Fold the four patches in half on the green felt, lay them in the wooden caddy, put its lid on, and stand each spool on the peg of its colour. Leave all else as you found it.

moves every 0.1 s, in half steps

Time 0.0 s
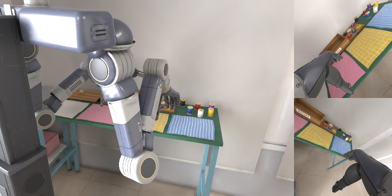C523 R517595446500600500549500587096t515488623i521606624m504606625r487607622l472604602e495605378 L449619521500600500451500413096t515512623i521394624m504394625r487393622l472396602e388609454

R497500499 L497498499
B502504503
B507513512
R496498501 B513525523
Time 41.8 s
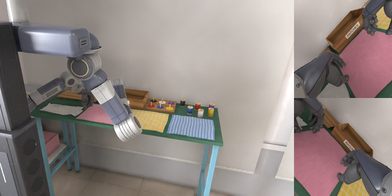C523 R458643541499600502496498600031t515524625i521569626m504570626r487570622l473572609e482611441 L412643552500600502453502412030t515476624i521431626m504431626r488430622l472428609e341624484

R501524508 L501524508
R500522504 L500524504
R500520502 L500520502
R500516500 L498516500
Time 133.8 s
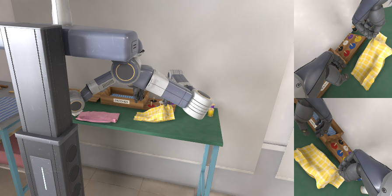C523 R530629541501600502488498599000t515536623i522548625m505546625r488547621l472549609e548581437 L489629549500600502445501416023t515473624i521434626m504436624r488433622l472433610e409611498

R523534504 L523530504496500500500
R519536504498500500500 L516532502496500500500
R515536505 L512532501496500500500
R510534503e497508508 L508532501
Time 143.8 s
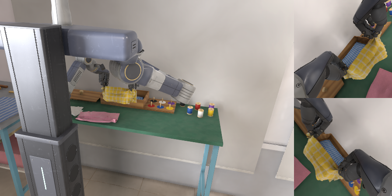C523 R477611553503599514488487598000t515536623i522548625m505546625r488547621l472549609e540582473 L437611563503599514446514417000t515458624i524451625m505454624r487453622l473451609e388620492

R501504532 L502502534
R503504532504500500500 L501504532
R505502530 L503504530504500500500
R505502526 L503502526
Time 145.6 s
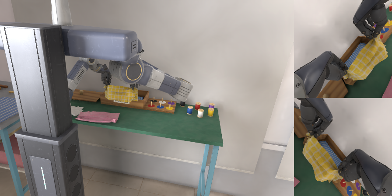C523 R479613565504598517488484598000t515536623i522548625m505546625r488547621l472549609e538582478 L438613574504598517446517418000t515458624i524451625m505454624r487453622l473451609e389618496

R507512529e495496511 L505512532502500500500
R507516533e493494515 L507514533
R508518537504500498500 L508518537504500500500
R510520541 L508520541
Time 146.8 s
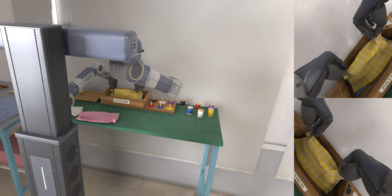C523 R486629592506597525487476596000t515536623i522548625m505546625r488547621l472549609e529584488 L445629602506597525446524419000t515458624i524451625m505454624r487453622l473451609e392613505

R507532527508500499500 L505532526508500497500
R506530521506500497500 L504530522506500497500
R504528518506500497500 L504528518506500499500
R503524514506500499500 L501524514506500499500
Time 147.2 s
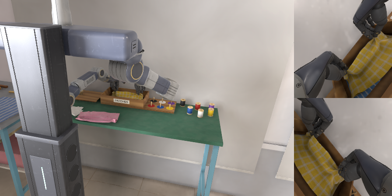C523 R487637599507595530487472595000t515536623i522548625m505546625r488547621l472549609e525587490 L446637609507595530446529421000t515458624i524451625m505454624r487453622l473451609e392612506

R503522510506500499500 L501522510506500497500
R503518508 L501518508506500497500
R500516504504500500500 L500516504
R500508500 L498510502
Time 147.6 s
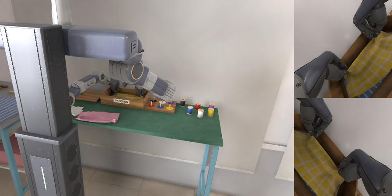C523 R488642602507594533487469594000t515536623i522548625m505546625r488547621l472549609e522590490 L447642611508594533447532422000t515458624i524451625m505454624r487453622l473451609e392612506

R500502498
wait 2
Rt501515495 Li496511495l500499500
Rt501509497i499497499m499503499r499505501l499505501 Lt502490496i497505498m499496501r500494500l499495500
Rt500497500i500513502m499511501r499513501l499514501 L500496496t501506499i498492500m499485501r500488500l498485501
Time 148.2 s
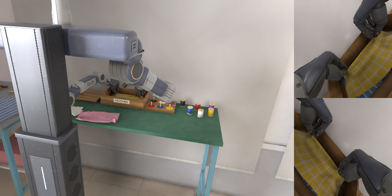C523 R488642602507594533487468594000t515536624i522548625m505546625r488547621l472549610e522590490 L447642611508594533447532422000t514458624i523450625m505454624r487453622l473451609e392612506

Rt500489501i500518501m499521501r500517500l500520500 Lt501516500i499482500m500481501r499480500l499477501
Rt499487501i499518500r500517500 Lt502518500i499483500m500487500r500486500l500484500
R496496498i499512499m500512500r500514500l501506499 Li499487500m500489501r500491500l501493499
Rm501508500r500511500l501504499 Li499495500r501492500l501498499
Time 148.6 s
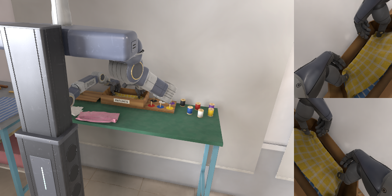C523 R488642601508594533487468594027t515525624i521568626m504566625r488564621l472569610e522590490 L447642611508594533447532422027t515475624i521432626m504435625r487435621l472430610e392612506

Rt500499500m501506500r500510500 Lt500501501r500492500l501498499
Rm500505500 Lr500493500
Rm500503500r500507501 Lr500494500
Rm499500500r500506501
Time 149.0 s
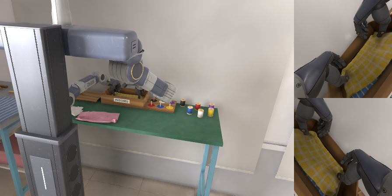C523 R488642601508594533487468594032t515524624i521570625m504572625r488571621l472571609e522590490 L447642611508594533447532422031t515476625i521431626m504430626r488427621l473428609e392612506

R498496498m500499500 L498498498r500499500
R498496496m500498500 L498496496
R497494494r499501501 L497494494r500503500
R495490490r499499501 L497490492r500503500
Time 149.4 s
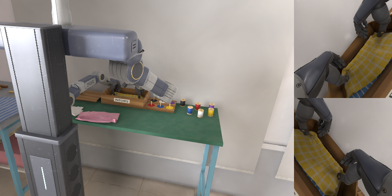C523 R488641601507594533487468594031t515524624i521570625m504570625r488575622l472572609e522590489 L447641611508594533447532422031t515476625i521431626m504430626r488427621l473428609e392612506

R497486488r500496500 L497488488r500503500
R497484488r500496499 L497484488
R497476490498500500500r500497499e508486503 L499476488498500500500
R495470490496500500500e513478507 L497470490496500500500
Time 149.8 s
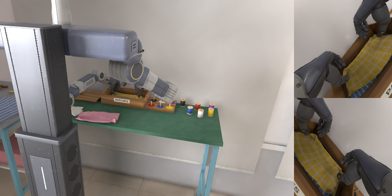C523 R487638599507594533487469594031t515524624i521570625m504570625r487571621l472572609e524589488 L446638608508594532446531422031t515476625i521431626m504430626r488430621l473428609e392613505

R497464488494500501500e513476507 L497464488496500500500
R496462484494500501500e513478505 L497460486494500503500
R494462483494500501500e512480503 L496464482494500503500
R492472477492500501500e510484503 L494472479492500501500
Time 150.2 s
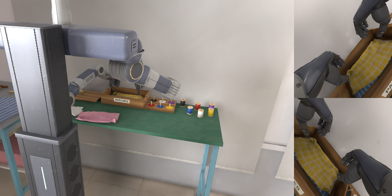C523 R486630596507596528487473595031t515524624i521570625m504570625r487571621l472572609e527585489 L446630606507596529446528420031t515476625i521431626m504430626r488430621l473428609e392612506

R491476469492500501500e512488497 L489476469492500501500
R486480461492500503500e513492493 L484478461492500503500
R479484452492500503500 L479484452490500503500
R479486450492500501500 L479488450490500501500
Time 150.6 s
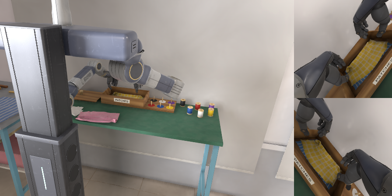C523 R484626589505597524487477597031t515524624i521570625m504570625r487571621l472572609e531583487 L443626599505597524446523419031t515476625i521431626m504430626r488430621l473428609e391614503

R487492467494500501500 L487492467
L495498488
hold
hold
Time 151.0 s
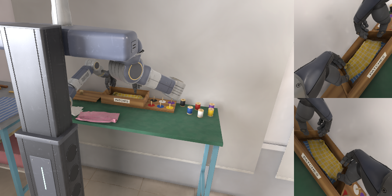C523 R482625584505598520487481597031t515524624i521570625m504570625r487571621l472572609e531584485 L441625593505598520446520418031t515476625i521431626m504430626r488430621l473428609e390615501

hold
hold
L500498496
hold
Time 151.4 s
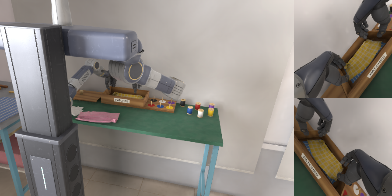C523 R482625584505598520487481597031t515524624i521570625m504570625r487571621l472572609e531584485 L441625593505598520446520418031t515476625i521431626m504430626r488430621l473428609e390615501

hold
L500498498
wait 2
R490498483498500500500t500499500i500501500m500501500r500501500l500502500 L492498483498500500500t500501500i500499500m500499500r500499500l500499500
R485498467496500500500 L484498465496500502500
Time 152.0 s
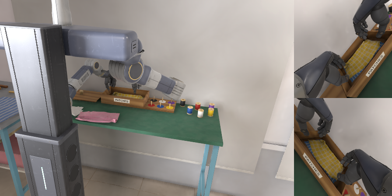C523 R481625582505598519487482597032t515524624i521570625m504570625r487571621l472573609e532584485 L440625591505598519446519418031t515476625i521430626m504430626r488429621l473427609e390616501

R479498456496500500500 L477500454496500502500i500499500
R477500452496500500500e507504487 L475500448496500500500
R473500449494500503500 L472500445494500501500
R470502445492500503500 L470500441492500501500
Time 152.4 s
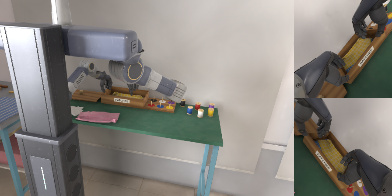C523 R475625571503599516488485598033t515523624i521571625m504571625r487571621l472573609e533586482 L435625579504599516446515417032t515477625i521429626m504430626r488429621l473427609e387619494

R468504439492500501500 L465502437492500503500
R463504435492500501500e499512490 L463504431492500503500
R459504432492500501500e497512492 L458506426492500503500
R457508430492500501500e493516493 L456508424492500501500
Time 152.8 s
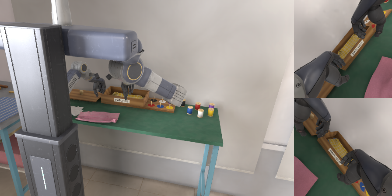C523 R469626559503599511488490599033t515523624i521571625m504571625r487571621l472573609e533589479 L427626566502599511445510417033t515477625i521429626m504429626r488429621l473427609e383623483

R457512430492500501500e491518493 L456512424492500501500
R457514432492500501500e489518495 L456514426492500503500
R461514436492500503500e487520493 L459516430492500503500
R466516439492500503500e489520491 L465516433492500501500
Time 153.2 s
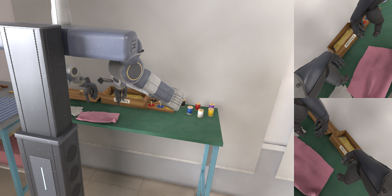C523 R458630542501600505488495599033t515523624i521571625m504571625r487571621l472573609e530593477 L417630548501600505446505416033t515477625i521429626m504429626r488429621l473427609e378624468

R472520445e491520487 L470520439
R475522448500500500500e494520483 L474524444
R479526452 L479526450
R482528458 L481526456500500498500
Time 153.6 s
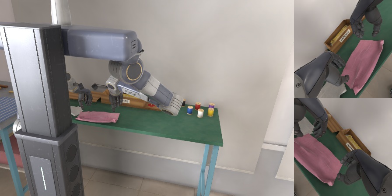C523 R454635532501600504488496599033t515523624i521571625m504571625r487571621l472573609e528598473 L412635537501600504446504416033t515477625i521429626m504429626r488429621l473427609e374623452

R484528463500500502500 L484528461
R487526467 L486528465
R491524473 L489526471502500500500
R492522479502498500500 L492522477
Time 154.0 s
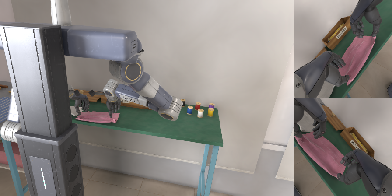C523 R451641525500600505488495599033t515523624i521571625m504571625r487571621l472573609e528601469 L409641529502600504446505416033t515477625i521429626m504429626r488429621l473427609e370618439

R495512486 L495512486
R499504494500500500500
hold
hold
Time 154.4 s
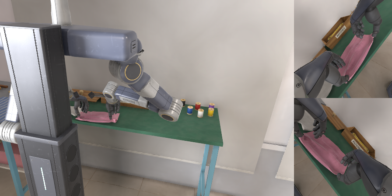C523 R450642524499600505488495599033t515523624i521571625m504571625r487571621l472573609e528602467 L408642529502600505446505416033t515477625i521429626m504429626r488429621l473427609e370617436

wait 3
L502500498
hold
L500500498
L498500498500500498500
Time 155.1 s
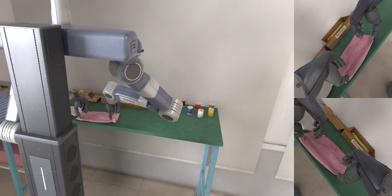C523 R451642524500600505488495599033t515523624i521571625m504571625r487571621l472573609e528602467 L409642528502600504446505416033t515477625i521429626m504429626r488429621l473427609e370617436

R500500498
R500504498 L500504498
R500514498 L500512498
R500522500 L500520496
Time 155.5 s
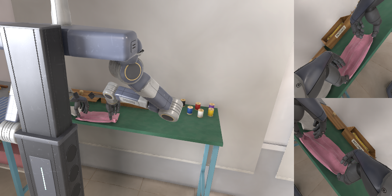C523 R451643524500600505488495599033t515523624i521571625m504571625r487571621l472573609e528602467 L409643528503600504446505416033t515477625i521429626m504429626r488429621l473427609e370617435

R500526500502500500500 L498526496502500500500
R500526498 L500528496
R500524498 L499524494
R500516498 L500516496
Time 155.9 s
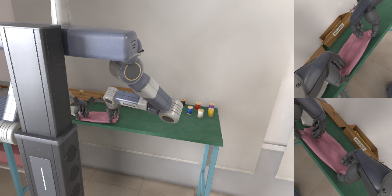C523 R451649524500600506488494599033t515523624i521571625m504571625r487571621l472573609e528603465 L408650528503600505446506416033t515477625i521429626m504429626r488429621l473427609e369615432

hold
hold
hold
Rt501504500i500496500m500495500r500495500l500495500 Lt500494500i500505500m500506500r500504500l500505500
hold
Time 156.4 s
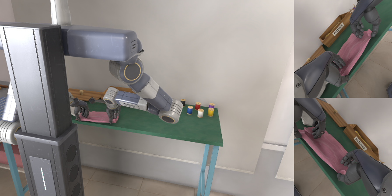C523 R451650524499600505488495599031t514524624i521570625m504570625r487570621l472572609e528603465 L409650528503600505446506416032t515477625i521430626m504431626r488430621l472428609e369615432

Ri500496500m500495500r500495500l500495500 Lt500498500i500506500m500506500r500504500l500505500
Rt501504500i500496500m500495500r500495500l500495500 Lt500499499i500506500m500506500r500504500l500505500
R500506502i500496500m500495500r500495500l500495500 Li500507500m500506500r500504500l500505500
Rt501504500i500496500m500495500r500495500l500495500 Li500508499m500506499r500504500l500505500
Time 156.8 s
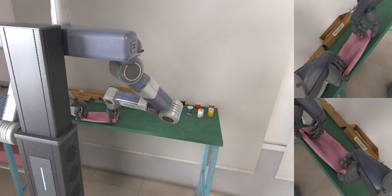C523 R451650524499600505488495599024t514525624i521564625m504563625r487563621l472565609e528603465 L409650528504600506446507416026t515477625i521435626m504438626r488435621l472435609e369615432

Rt501505500i500495500m500495500r500495500l500495500 Li500508499m500506499r500504500l500505500
Ri500495500m500495500r500495500l500495500 Li500508499m500506500r500504500l500505500
Rt501506500i500495500m500495500r500495500l500495500 Li500507499m500505500r500504500l500505500
Rt501507500i500495500m500495500r500495500l501495500 Li500501499m500505500r500504500l500505500
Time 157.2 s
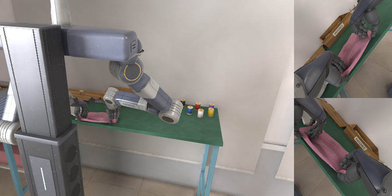C523 R451649524499600505488495599017t514525625i521558625m504556625r487557621l472559609e528603465 L409650528504600506446507416019t515477625i521442626m504445625r488440621l472442609e369615432

Rt501508500i500495500m500495500r500495500l501495500 Lm500506500r500504500l500505500
Rt501509499i500495500m500495500r500495500l500495500 Lm500505500r500504500l500505500
Rt501511499i500495500m500495500r500495500l500495500 Lt500496500m500501500r500505500
Rt501510499i500495500m500495500r500495500l500495500 Lt500489498i500503499m501501499r500506500
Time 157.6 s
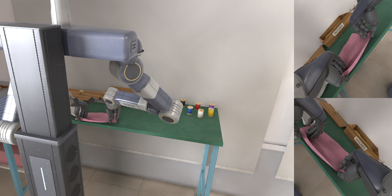C523 R451649524499600505488495599007t514530625i521553626m504550626r487551622l472553609e528603465 L409650528503600506446507416016t515477625i521441625m504451625r488446621l472448609e369615432

Rt501509500i500494499 Lt501482496i499508498m501503498r500506500l501502500
Rt501509499 Lt501477494i499510497m501505498
Rt501509499
Rt501511499 Lt501479494i500505498m500503499r500501500l500501500
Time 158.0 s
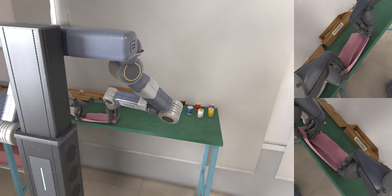C523 R450649523500600506488494599000t514535626i521548625m504548626r487547622l472549609e528603465 L408650527503600504446505416004t516471624i520450622m505454623r488451621l473449609e369615432

Lt501480494r500502500l500502500
Rt501511498m500498499 Lt501480494i500503500m500502500
Rt502513496i499497499m500496498 Lm500503500
Rt503520493i499494498m501494497 Lt501479494i500503500
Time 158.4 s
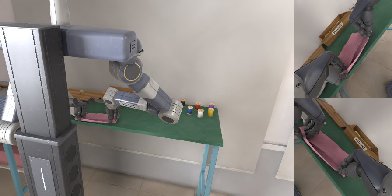C523 R450649523499600506488494599000t514539626i521547625m504549626r487547622l472549609e528603465 L408650527503600504446505416002t516471624i520452623m505456623r488453621l473451609e369615432

Rt503525490i499491496m501492496 Li500503499m500503499
Lt501477493i500504499
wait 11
R504506504
hold
hold
R504504504498500500500 L503500506
hold
